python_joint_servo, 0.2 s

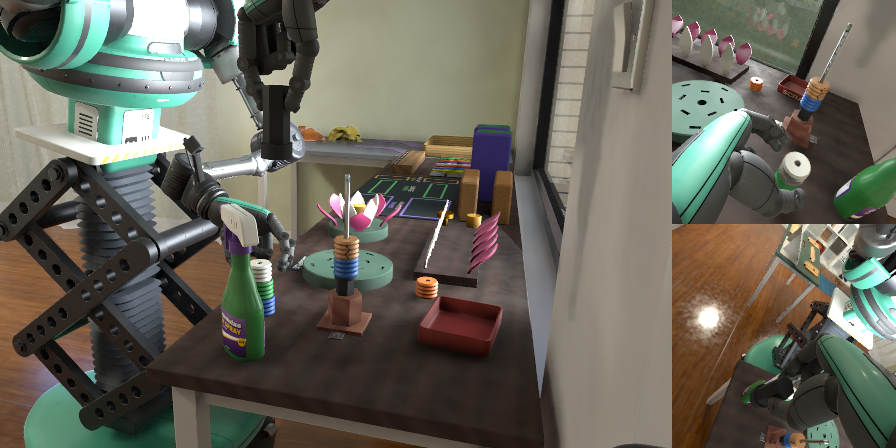R joints 134 28 -146 57 143 -115 -167, 522 -323 338, -1 -1 -100, -100 5 1, 10, tips 15 29 124, 15 63 125, 6 45 63, -10 43 56, -22 42 51. L joints 39 13 -92 106 -34 -89 152, 381 -131 77, 51 -61 -60, -76 -65 1, 55, tips 15 -11 125, 24 -81 126, 7 -81 125, -10 -40 62, -21 -39 56. Torso joints 184. Base. Camera 800 -821 370, -38 88 -28, 92 40 2
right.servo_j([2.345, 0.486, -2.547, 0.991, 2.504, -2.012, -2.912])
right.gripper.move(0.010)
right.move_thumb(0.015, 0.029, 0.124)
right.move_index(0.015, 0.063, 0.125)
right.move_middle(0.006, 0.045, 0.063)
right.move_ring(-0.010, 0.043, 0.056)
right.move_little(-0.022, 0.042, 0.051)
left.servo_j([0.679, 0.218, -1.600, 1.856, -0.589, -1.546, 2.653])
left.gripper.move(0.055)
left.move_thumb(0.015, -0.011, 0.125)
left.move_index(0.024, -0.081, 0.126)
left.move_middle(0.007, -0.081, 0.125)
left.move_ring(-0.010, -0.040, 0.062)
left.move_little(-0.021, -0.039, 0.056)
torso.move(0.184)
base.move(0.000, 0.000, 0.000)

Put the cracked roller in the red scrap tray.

right.gripper.move(0.000)
right.move_thumb(0.016, 0.040, 0.122)
right.move_index(0.017, 0.052, 0.122)
right.move_ring(-0.010, 0.044, 0.056)
right.move_little(-0.021, 0.041, 0.051)
left.servo_j([0.670, 0.297, -1.612, 1.963, -0.603, -1.565, 2.628])
left.move_index(0.024, -0.082, 0.126)
left.move_middle(0.007, -0.082, 0.125)
left.move_ring(-0.010, -0.040, 0.064)
left.move_little(-0.021, -0.039, 0.057)
